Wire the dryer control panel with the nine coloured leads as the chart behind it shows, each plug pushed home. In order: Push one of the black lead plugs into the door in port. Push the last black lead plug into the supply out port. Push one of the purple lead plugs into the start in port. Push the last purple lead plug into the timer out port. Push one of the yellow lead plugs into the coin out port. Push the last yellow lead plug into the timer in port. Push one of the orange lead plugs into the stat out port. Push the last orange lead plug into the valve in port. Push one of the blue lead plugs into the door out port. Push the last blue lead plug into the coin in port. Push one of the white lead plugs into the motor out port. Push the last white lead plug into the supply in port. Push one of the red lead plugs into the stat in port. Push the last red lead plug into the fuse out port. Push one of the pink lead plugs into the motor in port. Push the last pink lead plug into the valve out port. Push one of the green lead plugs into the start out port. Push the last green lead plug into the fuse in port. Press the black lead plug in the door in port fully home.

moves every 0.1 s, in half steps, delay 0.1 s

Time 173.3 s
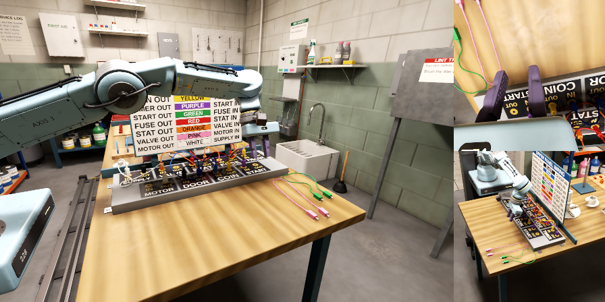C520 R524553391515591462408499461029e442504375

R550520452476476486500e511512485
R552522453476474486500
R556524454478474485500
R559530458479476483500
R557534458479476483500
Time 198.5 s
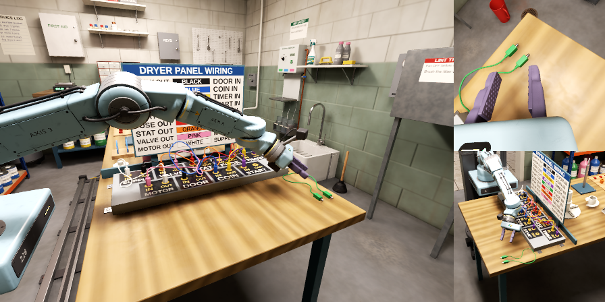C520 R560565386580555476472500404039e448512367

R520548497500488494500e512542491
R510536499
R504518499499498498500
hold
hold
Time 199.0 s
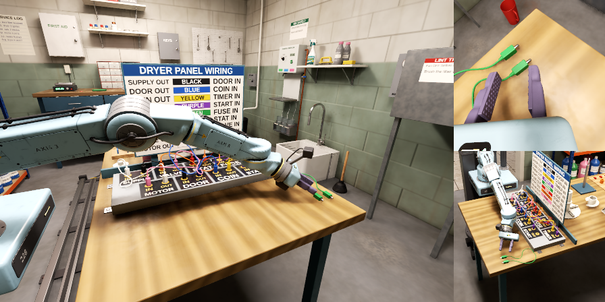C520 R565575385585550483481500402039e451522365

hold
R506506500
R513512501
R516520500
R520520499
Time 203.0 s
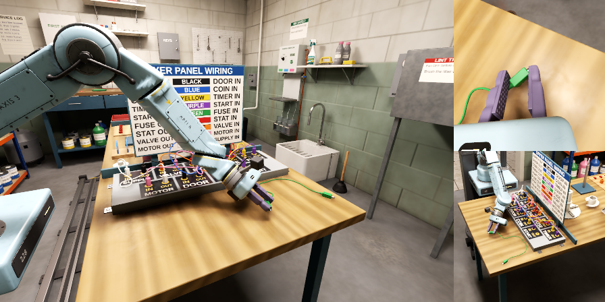C520 R528576363576554463456500410026e439489360

R499524463501504502500
R500516477
R502506491
hold
hold
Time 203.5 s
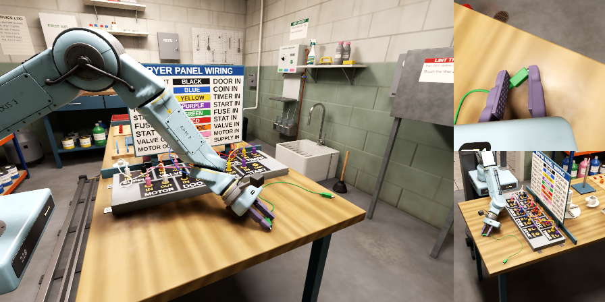C520 R527581355574555460452500412026e441491357

hold
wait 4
R501500502500500500510
R501500502500500500509
hold
hold
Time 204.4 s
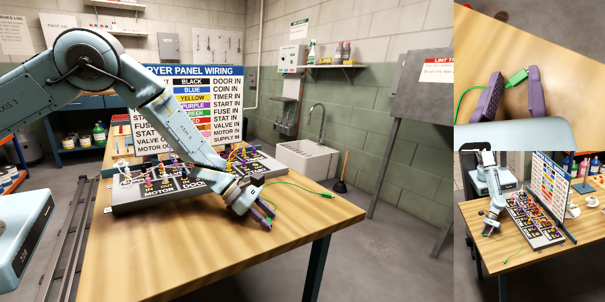C520 R527581355574555460452500412035e441491357

R498494499
R492474500
R490458503500506500500
R491460504500518500500
R493466506500530500500e493494520
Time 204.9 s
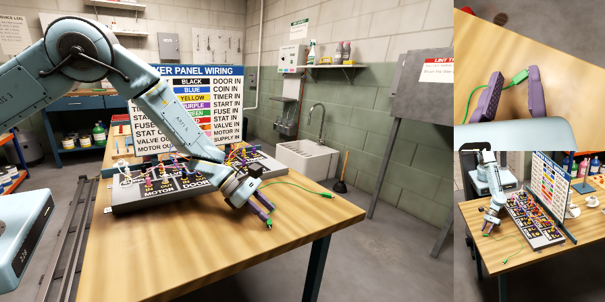C520 R526575356572555458449500414035e439487357

R496470509501536502500
R497476513501536502500
R498482517501536502500
R498482517501536502500
R501482518500536500500
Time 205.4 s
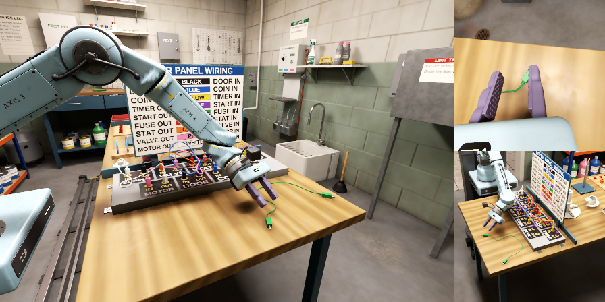C520 R525568359554556437424500435035e438489365

R501486518500536500500
R502490522502534501500
R501496520502536501500
R500510516500536500500
R501522510500536500500
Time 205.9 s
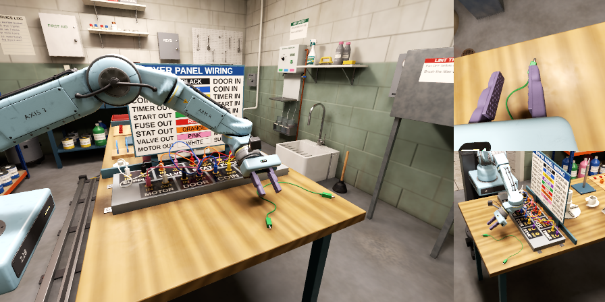C520 R525566364529558424407500464035e441500374

R499530502500536500500
R497534497500532500500
R497536497502520499500
R498530494502510499500
R498516494
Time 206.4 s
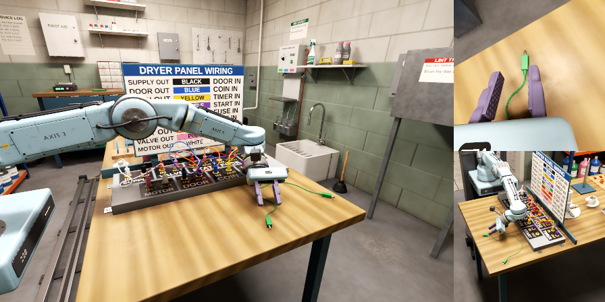C520 R524574365508559420400500490035e446521379

hold
R500500500
hold
R500500500500500500488
R500500500500498500500
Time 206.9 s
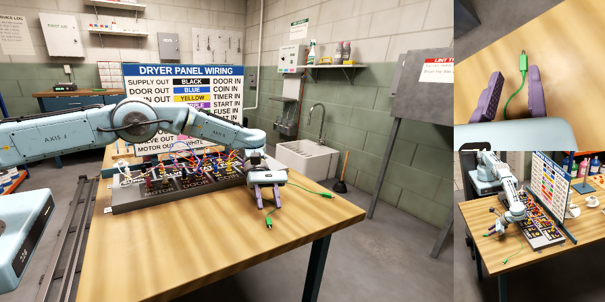C520 R524576364507559420400500491035e447523379

R501500502500494500500
hold
hold
hold
R498500501
hold
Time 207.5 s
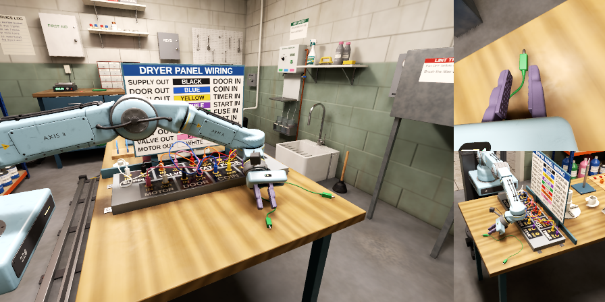C520 R524576364510559420401500488023e446521379

hold
R505514486
R508528473
R507530471
R505522478
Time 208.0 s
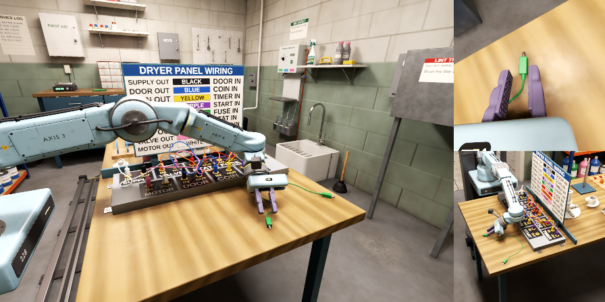C520 R525579362509559420401500488023e447522377

R503512489
hold
hold
hold
R500500500500500500476
hold
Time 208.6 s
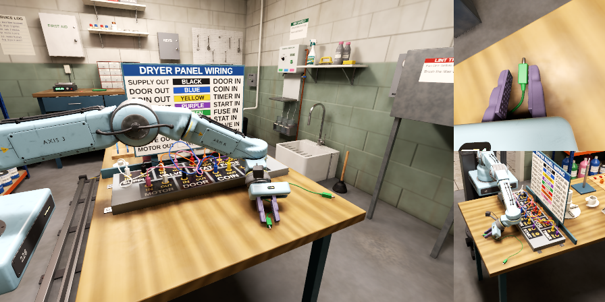C520 R525582359509559420401500488023e448524376

hold
hold
hold
hold
R500498500
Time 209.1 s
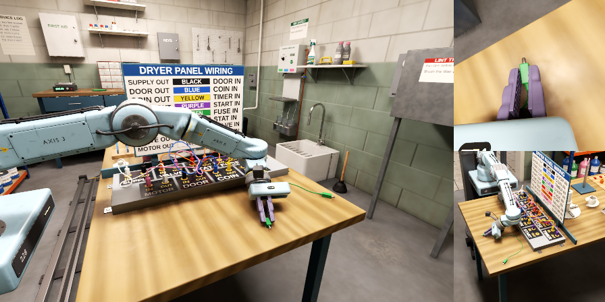C520 R525582359509559420401500488010e448524376

R500490500507500502500
R499478502515500502500
R499466502526500504500e503450462
R501462504532500504500e501446456
R501474502521502503500e497468474
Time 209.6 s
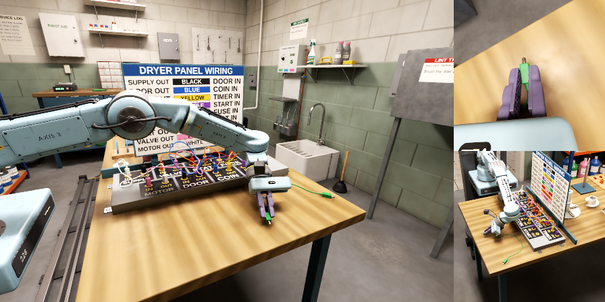C520 R525577359508568427401500488010e448517371

R499492502508500500500
hold
hold
hold
R493476496504500501500
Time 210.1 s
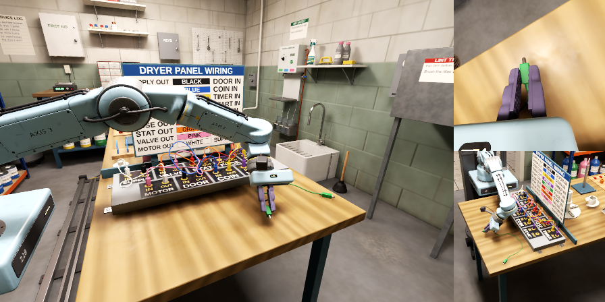C520 R525574359508575434401500488010e448512368

R480452489511502501500
R465438476517502502500
R452438465519502503500
R439436458521502503500
R435438457524502504500
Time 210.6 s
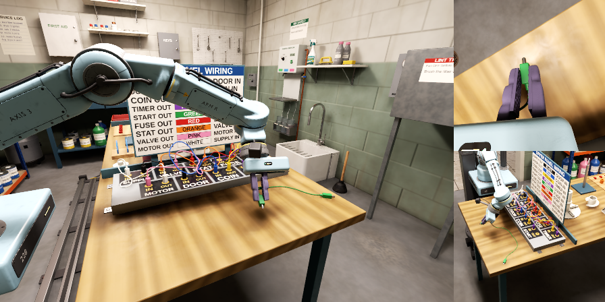C520 R518562355506581442401500489010e442494359

R433442455526502504500
R432442454526504504500e439418423
R432442454526504504500e435426426
R432440454526504504500e429432434
R432440454526504504500
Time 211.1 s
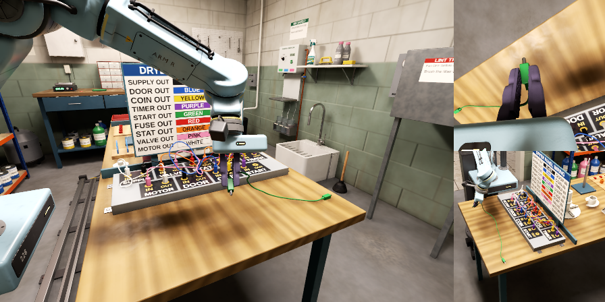C520 R500546342503593462400500491010e426469339

R433442455526504504500
R433440457525504502500
R433438466525506502500
R443440496525506502500
R461452533523504502500
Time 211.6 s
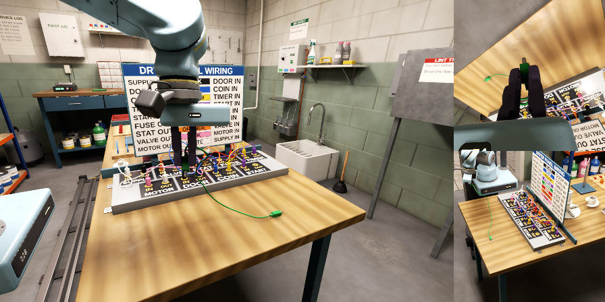C520 R480529331501599485400500495010e404454326

R494480566523504502500
R526508586523506502500
R545526594523508502500
R547528593523508502500
R546530591523506500500
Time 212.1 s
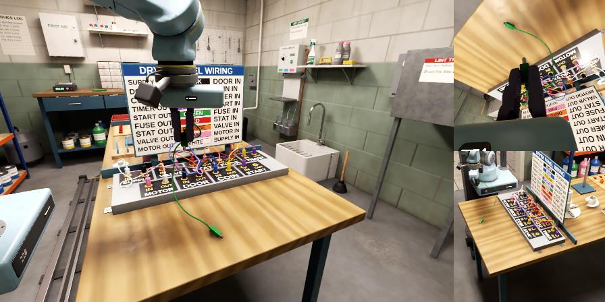C520 R481526349499600507400499500010e405454327

R548532591522506498500
R548530591522508498500
R548530591520508499500e557546512
R550532588518508497500
R550532590520508497500
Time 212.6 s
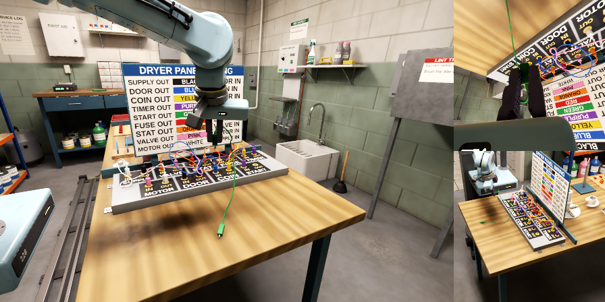C520 R494534374500596527400499506010e421465330

R548530591518508497500
R550530590518508497500
R550532590516510498500
R550532588516510498500
R550530590515508496500
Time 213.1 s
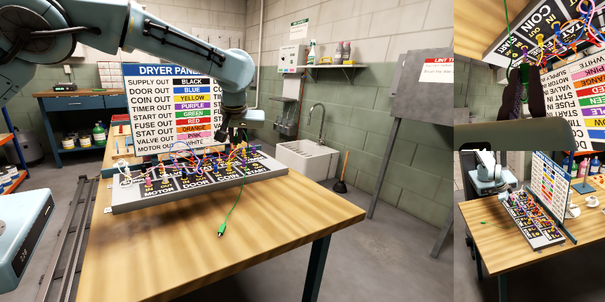C520 R508542399504590543401498513010e435480340

R552532590514508496500
R552534588512510497500
R547536585512510497500
R542544574511508495500
R537554563509508496500
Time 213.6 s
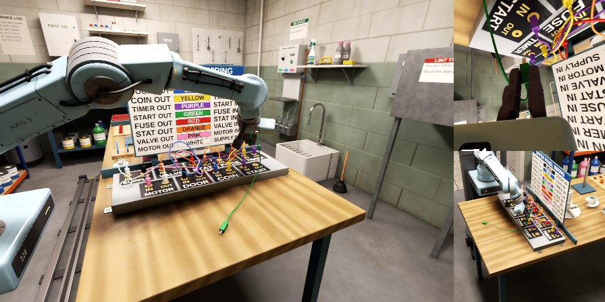C520 R521551423510584554402498521010e445499357

R526558543507506496500
R515558527506506498500
R509550510504504499500
R503544503
R500524500
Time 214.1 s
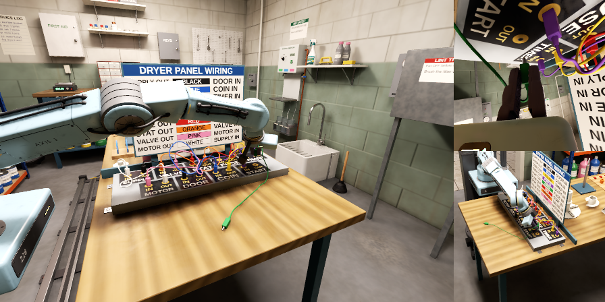C520 R527566434515580558404498526010e449515365

hold
hold
R502500499
hold
hold
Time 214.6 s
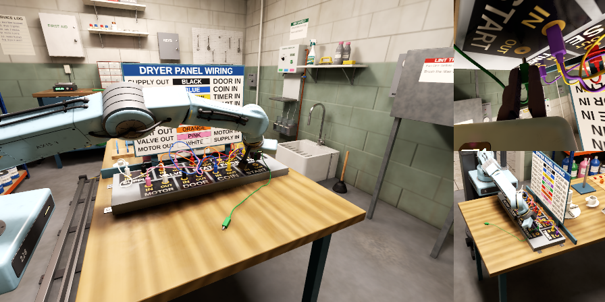C520 R527569434515580558404499526010e449516365

R498506501
R498512501
R500512500
R499512498
R500518500499500498500
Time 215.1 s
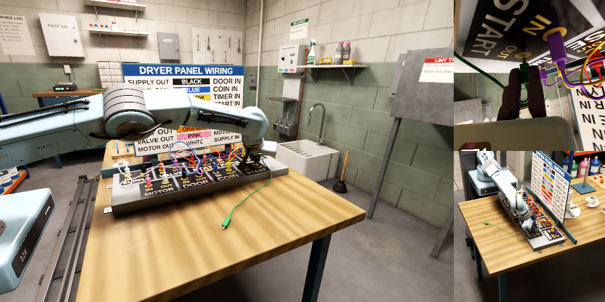C520 R527571434515580558403499526010e450517365

R500524500
R498532501
R500538500
R500538500
R501530502
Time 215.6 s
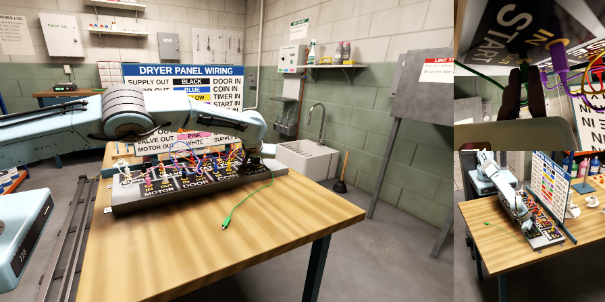C520 R527573433516579559404500526010e450518364

R500514500
R500502500
R498498501
hold
hold
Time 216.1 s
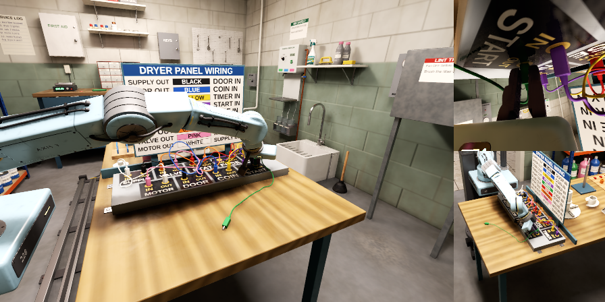C520 R527574434516580558403500526010e450518364

R500498500501500502513
hold
hold
hold
R496492493
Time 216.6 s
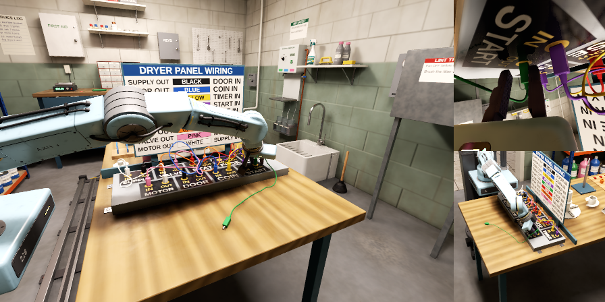C520 R527574434515580558403499526023e450518365

R489474482
R486452471496500501500
R485440465486500504500
R485438465477500506500
R484438469469500508500
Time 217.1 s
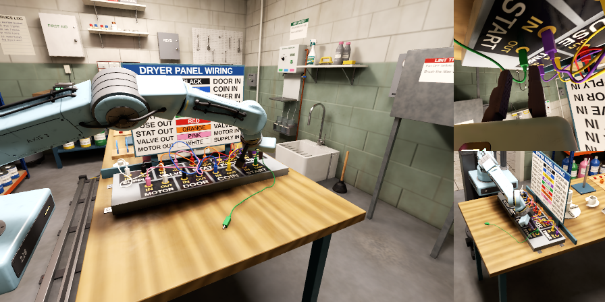C520 R524565428514583555404499526023e448508360

R486438469465500509500
R484436469465500509500
R480446462465500509500
R477460452464500511500
R477480442464500511500
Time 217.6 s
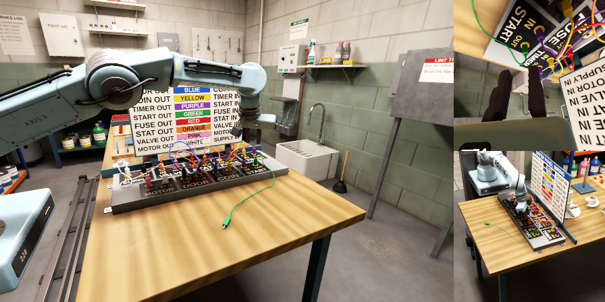C520 R520548418508596527404500527023e442500369

R478498440463500510500
R478510440463500510500
R481518441464500511500
R481522443464500511500
R479524443463500510500
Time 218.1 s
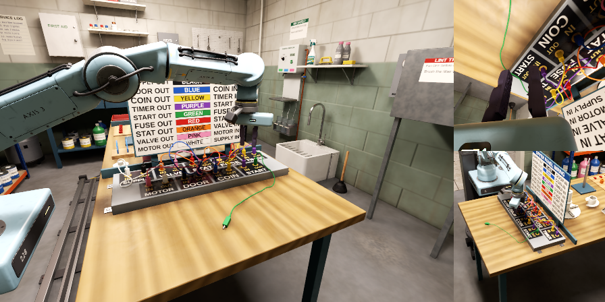C520 R514547402498600494404500528023e440498373

R479526443463500510500
R479526443464500511500
R479528443464500511500
R477530442466500511500
R477530442466500511500
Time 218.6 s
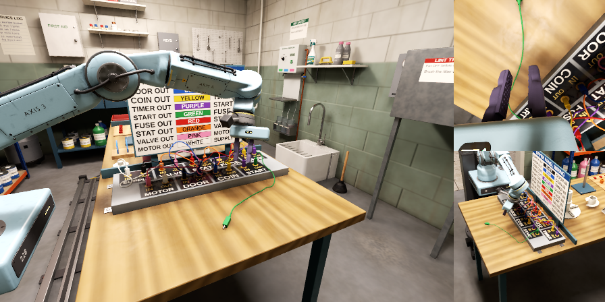C520 R508554387488591461404500529023e439498376

R478532446465500509500e504512507
R480538447463500510500e506520509
R483542449466500511500e508528514
R483544457470500510500
R487548464471500508500
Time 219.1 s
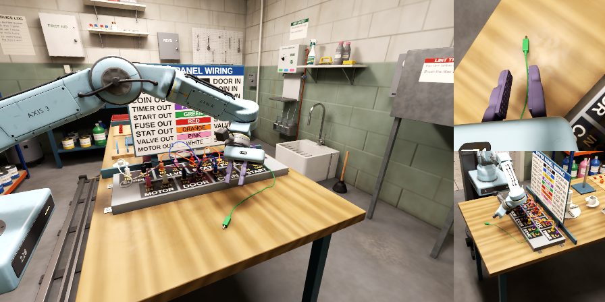C520 R502564371480573434404500530023e440502378

R491546473477500506500
R494544483487500505500
R496530491494500502500
R499514498
R500504500500500500500
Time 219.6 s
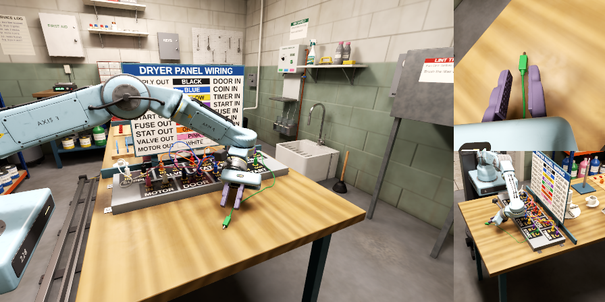C520 R500575365476559423405500530023e442511382

hold
hold
R499512488
R498526476
R495528474
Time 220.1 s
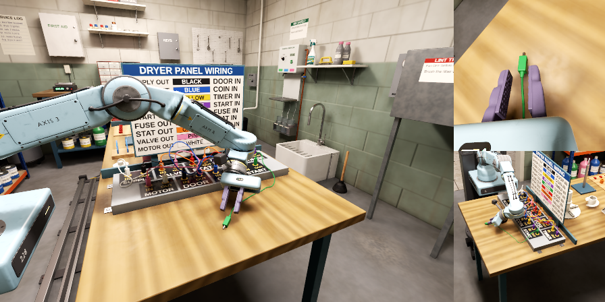C520 R500578363476559423405500530023e443511381

R495522481
R497512490
hold
hold
R500500500
R500500500500500500476
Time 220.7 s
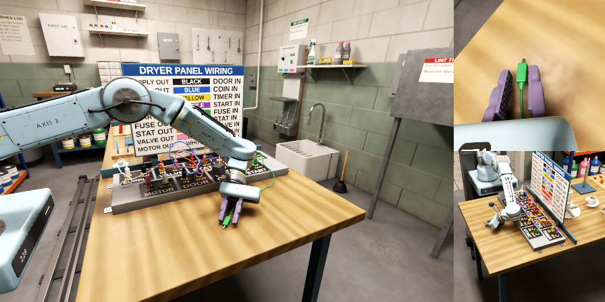C520 R499582360476559423405500530023e444511379

hold
hold
hold
hold
hold
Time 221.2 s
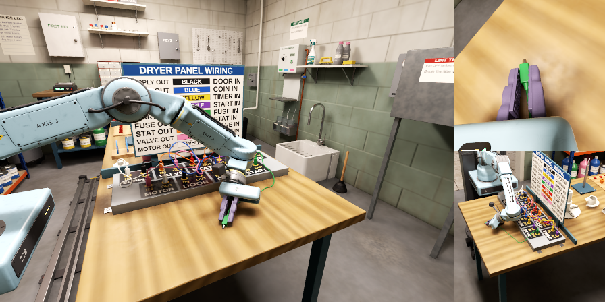C520 R499582360476559423405500530011e444511379

R500498500502500499500
R500490500508500498500
R501480502515500496500
R501468502525500492500
R501460504529500491500
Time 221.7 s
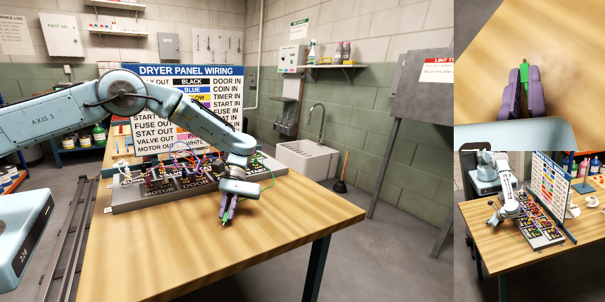C520 R499579360477566428405500530010e443507377

R501472502519500495500
R501492502508500498500
R501502502
hold
hold
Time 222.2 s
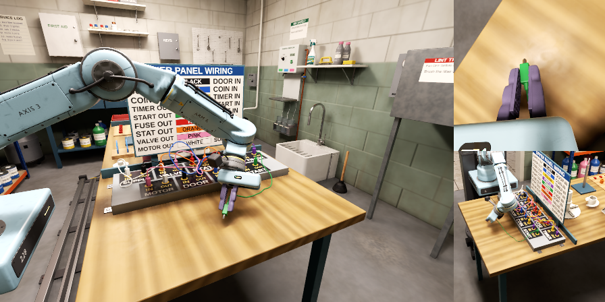C520 R499574360480575436404500530010e441498371

R499478513504502499500
R498456532510502497500
R494450557515504496500
R493454576519506495500
R494458588523504492500
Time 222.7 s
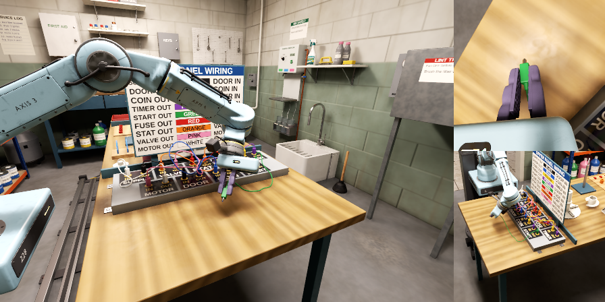C520 R499565370481580444405500532010e439494372

R492464595525504492500
R492470597529504491500e489484505
R492476595530504490500
R493480593532504490500
R493484593532504488500
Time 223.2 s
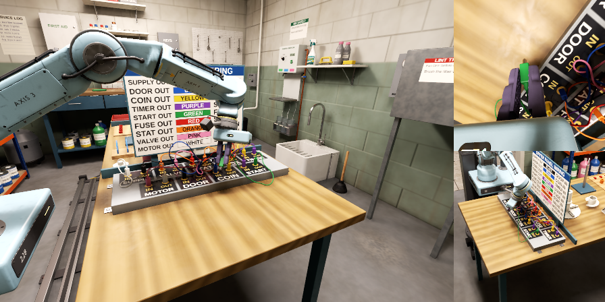C520 R496557396487593467406499535010e435489375

R493486593534504487500
R494492588534504487500
R494498588534504487500
R494500588534502487500
R494502588536502487500
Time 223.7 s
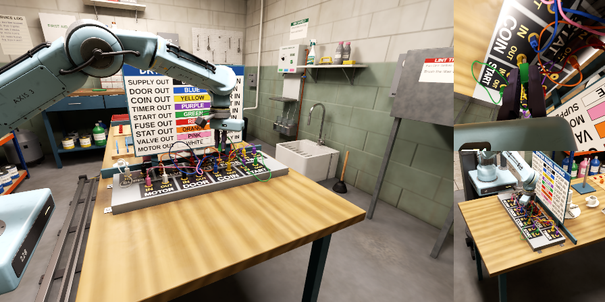C520 R495554421498600497407499538010e432485375

R495508586534502487500
R494518580534502487500
R496532573532500488500
R498544554528500489500
R499552535522502490500
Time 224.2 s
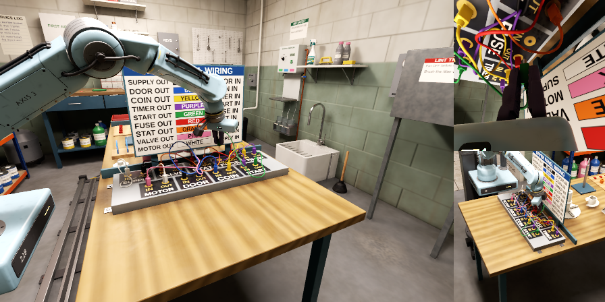C520 R493559443510596527408499538010e432485376

R498552517513502495500
R499546504
R500528500
hold
hold
